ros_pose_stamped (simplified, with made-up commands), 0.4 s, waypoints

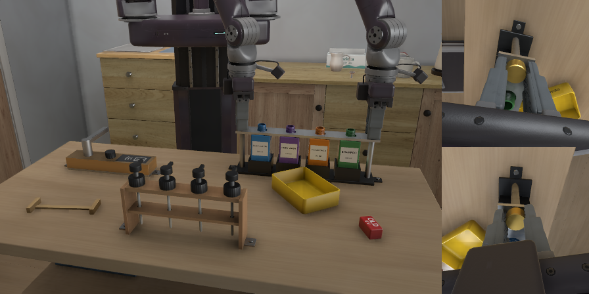R 410 121 130, 0 0 -100, -100 -4 0, 24. L 479 429 128, 0 0 -100, 98 -19 0, 24. Base. Camera 1367 83 453, -93 -2 -38, -1 100 -2
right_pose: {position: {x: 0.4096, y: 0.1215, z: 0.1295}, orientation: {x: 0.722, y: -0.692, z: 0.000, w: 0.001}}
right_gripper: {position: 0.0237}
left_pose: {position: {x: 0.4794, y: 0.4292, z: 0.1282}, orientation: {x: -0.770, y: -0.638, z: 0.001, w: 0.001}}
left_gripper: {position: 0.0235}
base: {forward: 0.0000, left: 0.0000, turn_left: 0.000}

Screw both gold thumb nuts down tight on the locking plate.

right_pose: {position: {x: 0.4097, y: 0.1217, z: 0.1295}, orientation: {x: 0.715, y: -0.699, z: 0.000, w: 0.002}}
right_gripper: {position: 0.0376}
left_pose: {position: {x: 0.4793, y: 0.4303, z: 0.1279}, orientation: {x: -0.773, y: -0.634, z: 0.001, w: 0.001}}
left_gripper: {position: 0.0363}
